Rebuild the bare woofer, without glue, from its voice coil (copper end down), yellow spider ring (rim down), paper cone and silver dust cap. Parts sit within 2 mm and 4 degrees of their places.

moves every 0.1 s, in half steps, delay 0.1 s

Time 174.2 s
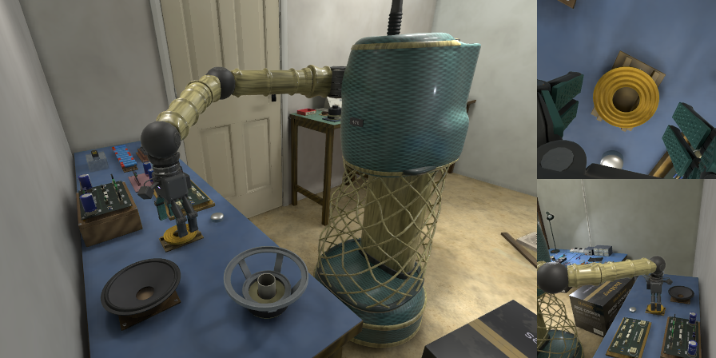C525 R434603408500600500431500573102e452527526

R503526501
R503516501
hold
hold
R500498500500500500487
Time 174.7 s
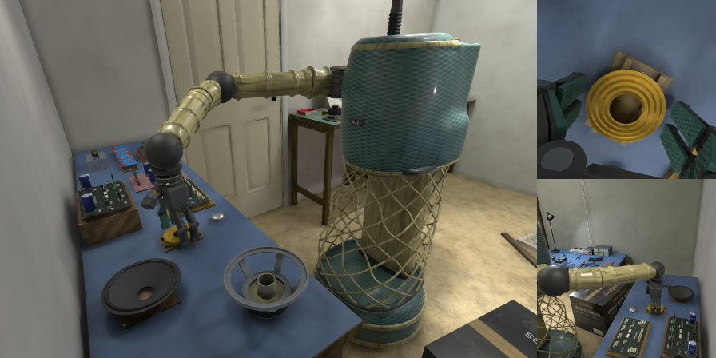C525 R434609408500600500431500573097e452530526

hold
hold
hold
hold
R502494499
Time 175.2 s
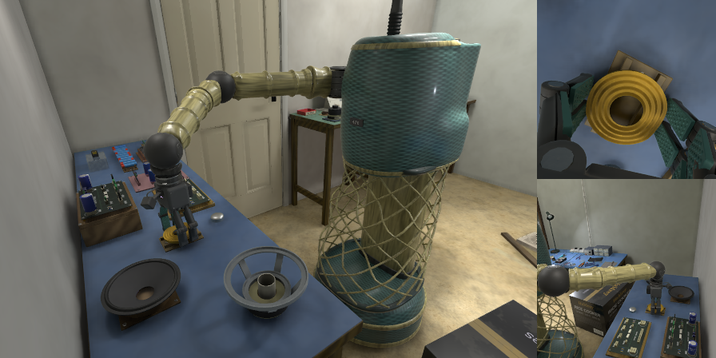C525 R434609408500600500431500573084e452530526

R502486499
R500474500
R500466500
R500470500
R500482500
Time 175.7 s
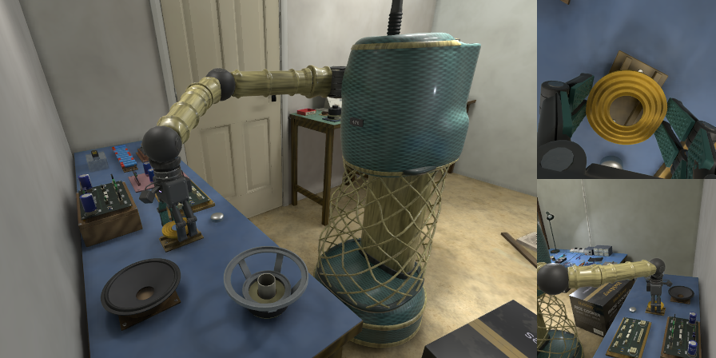C525 R434604408500600500431500573084e452527526

R500492500
hold
hold
R503478497
R510458492
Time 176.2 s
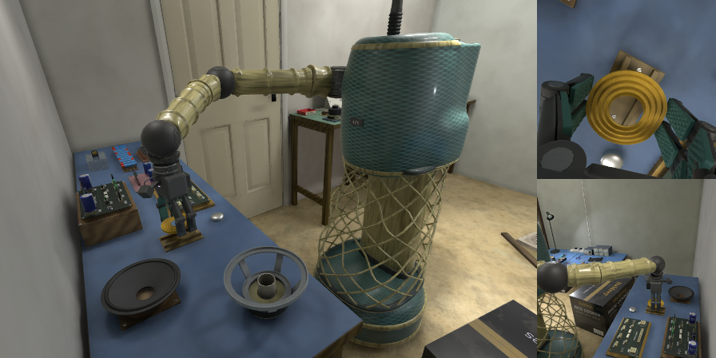C525 R434602408500600500431500573084e452526526

R524444479
R539448464500498500500
R556464447e519490456
R569486435500498500500
R573500431500496500500
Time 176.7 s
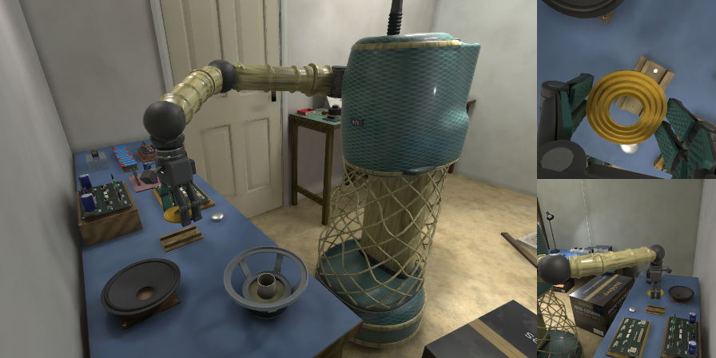C525 R442589401500600499431500572084e455520520

R575500430
R575500430499496503500
R575500430
R575500430498498501500
R575500430498498501500
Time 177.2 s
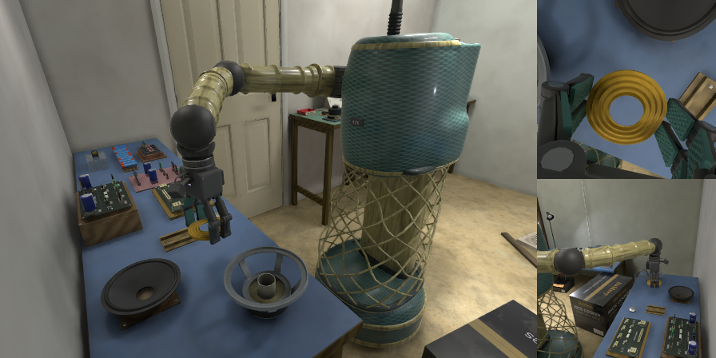C525 R462590382499600499428500570084e464520502

R575500430498496501500
R576498432498496501500
R574498433498496501500
R572500434
R562510445498498501500
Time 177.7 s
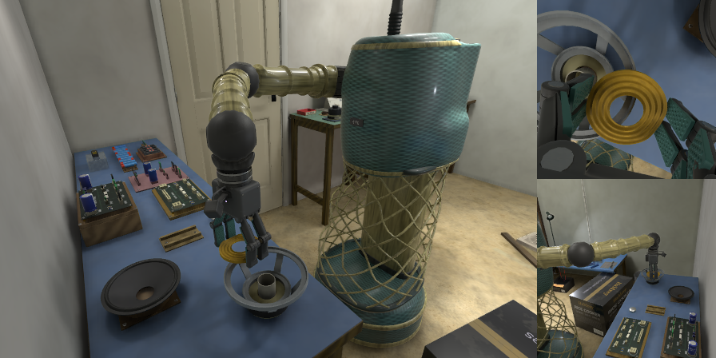C525 R485590362499600499426500567084e481522481

R547518457498498501500
R527520476
R511516489
R501510497
hold
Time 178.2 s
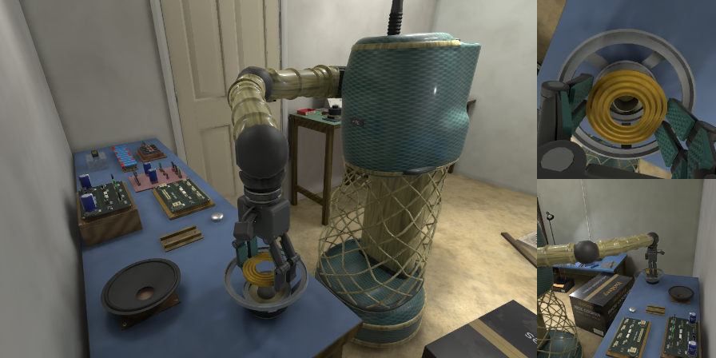C525 R494594354499600498426500567084e487525475

hold
hold
R503512501
R503526501
R500526500
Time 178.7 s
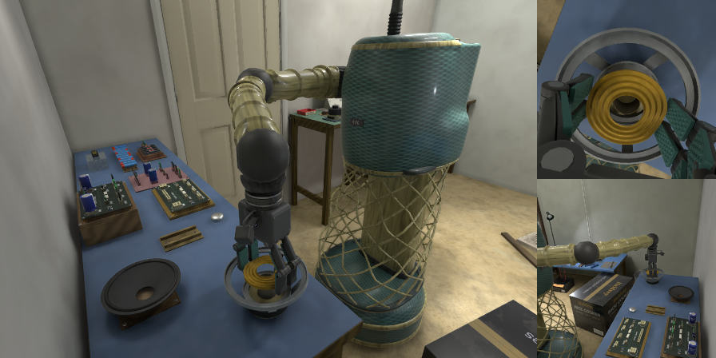C525 R494596354499600498426500567084e487525474

R500520500
R501516502
R501514502
R500508500
R500506500
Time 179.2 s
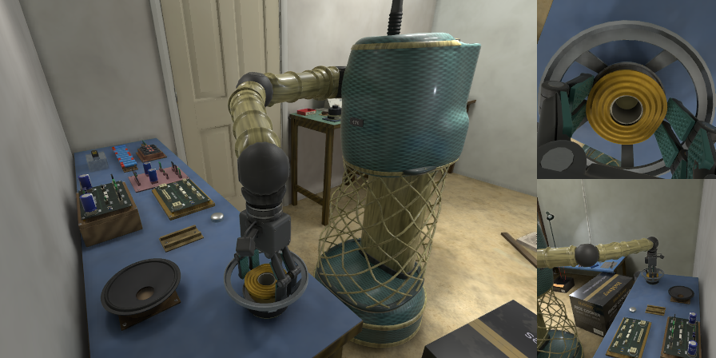C525 R494601354499600498426500567084e487528474

hold
hold
hold
R500498500500500500507
hold
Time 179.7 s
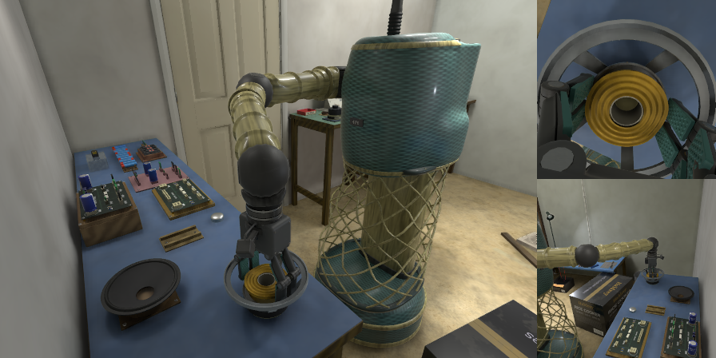C525 R494601354499600498426500567084e487529474

hold
hold
R502492499
R500478500502500499500
R500468500
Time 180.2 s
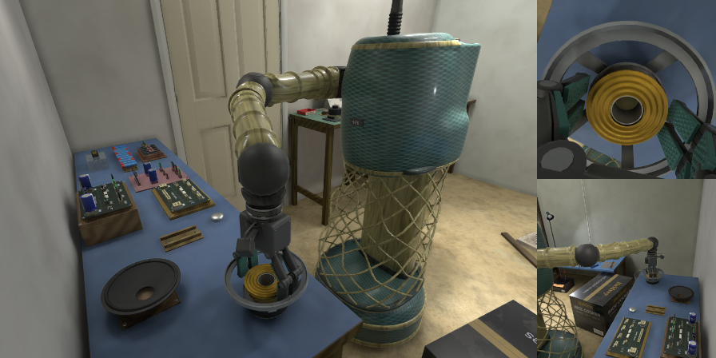C525 R494600354499600498426500567091e487529474

R499466498503500497500
R500476500
R500488500
hold
R500500500500500500460
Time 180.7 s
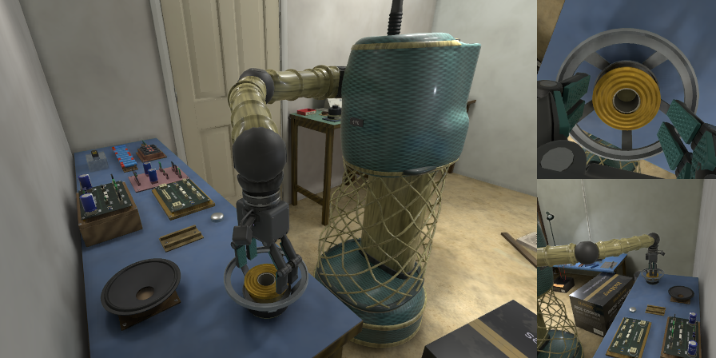C525 R494594354500600500426500567091e488526474

R500500500500500500460
R500500500500500500460
R500498500500500500460
R500500500500500500484
hold
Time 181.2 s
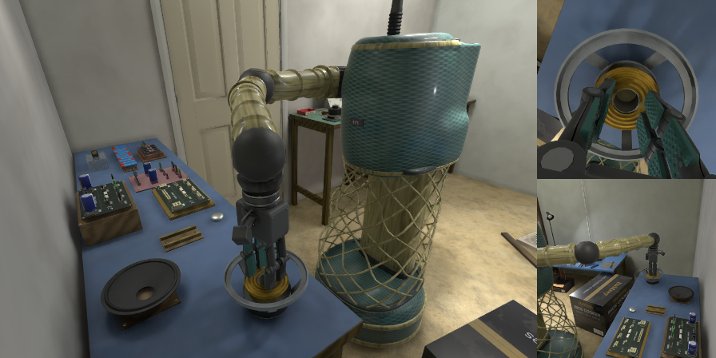C525 R494594354500600500426500567037e488526474

hold
hold
R500508500500498500500
R502516499501496502500
R502518499501490502500
R500514500500482500500
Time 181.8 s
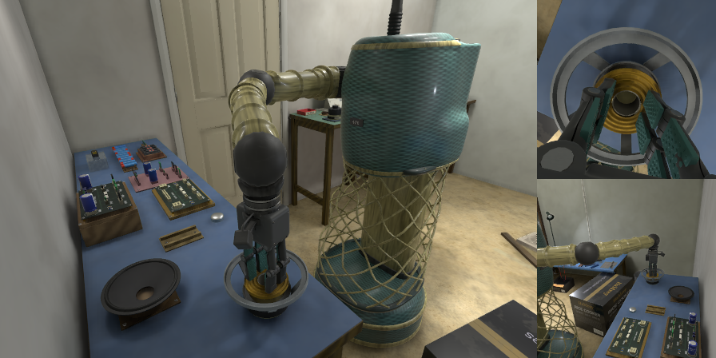C525 R494596353500600500424500565037e488527473

R499514503500474500500
R499516503500470500500
R500516500500470500500
R502516499500474500500
R502510499500482500500
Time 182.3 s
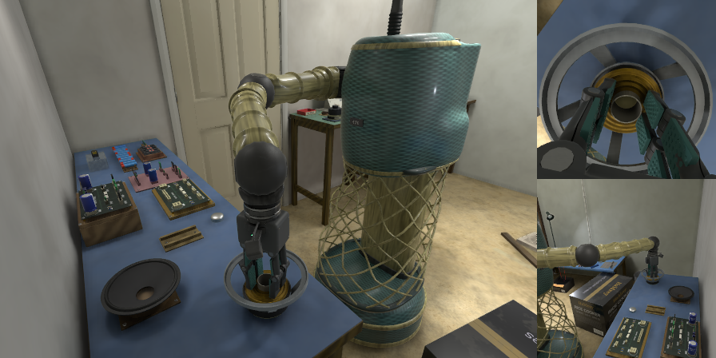C525 R494600353500600500410500544037e488529473

R500506500500488500500
R500508500500494500500
hold
hold
R500496500
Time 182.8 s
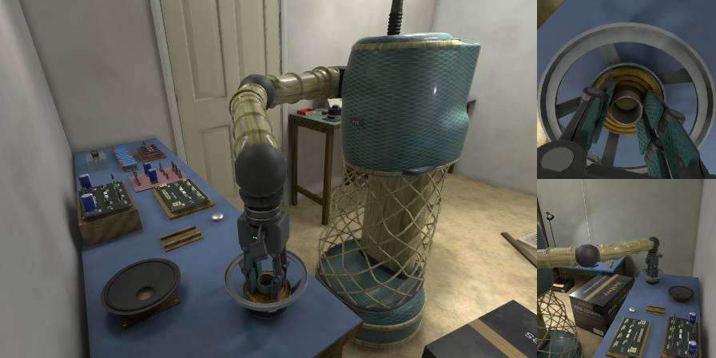C525 R494601353500600500407500537037e488530473

R500482500500500500506
R500458500
R501440502
R501448502
R500468500
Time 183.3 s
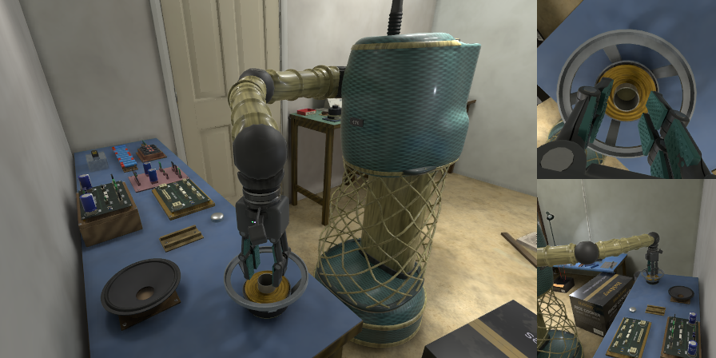C525 R494591354500600500407500537043e488526474

R499484498
hold
hold
hold
R498476501501498502500
R497454503500496504500
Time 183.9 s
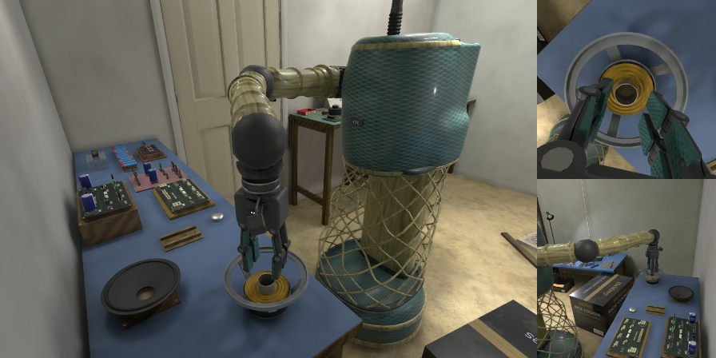C525 R494589353500600500407500537043e488523474

R490452508497494510500
R481470512496490517500
R474492515496484523500
R471504518496480528497
R470510521495478530500
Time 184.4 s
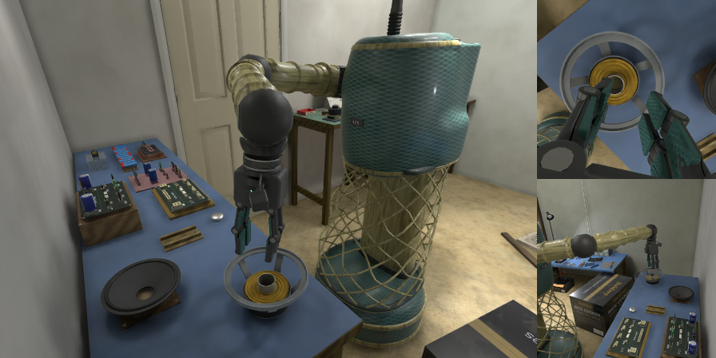C525 R490580356488599497405489529043e485515477

R467510520493478531496
R467510520495480530500
R469512519495480530500
R469510519495480530500
R470510521495478530497
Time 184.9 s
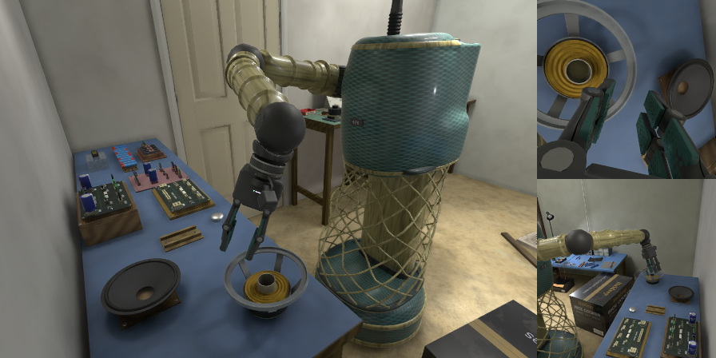C525 R481583361462591487408463512038e480508485

R467510520495478530500
R469510519493480531500
R471510518493480531500
R469510519495480530496
R470510521495480530500e486488523
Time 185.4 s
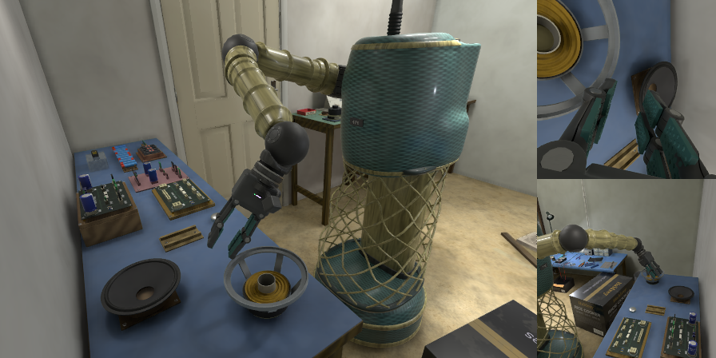C525 R472586366441576472422438498035e476501491

R470510521495478530500
R469510519495478530500
R471510518495480530497
R471510518494480528500
R469512519494478528500e483504522
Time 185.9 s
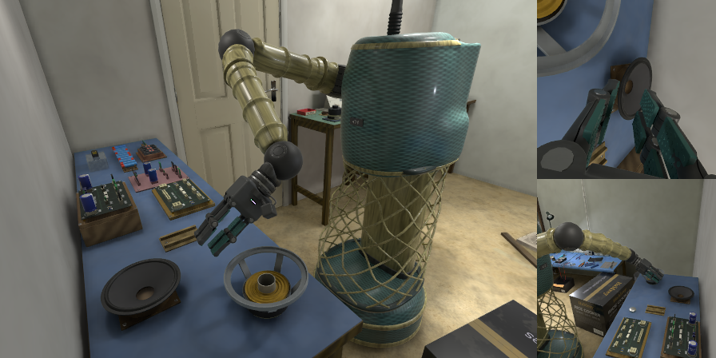C525 R464589371429555456444418488028e473498497

R470514521495478530500e482510520
R472520520493480531500
R473528518494482528500
R474538515495482526500
R479542513496486521500
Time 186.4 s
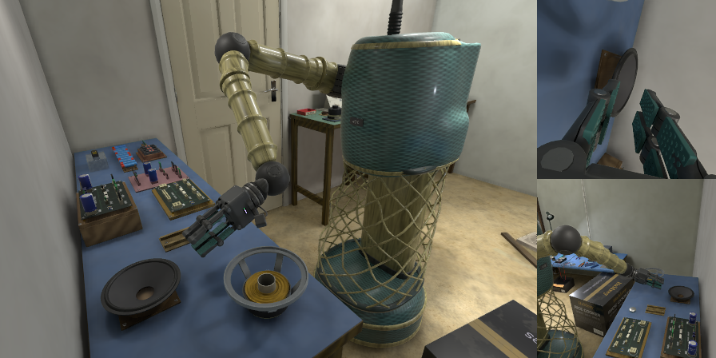C525 R456593376427532439471406484028e469501502

R487540510497490514500e491534499
R495528504e492528501
R498514501
R500506500
hold
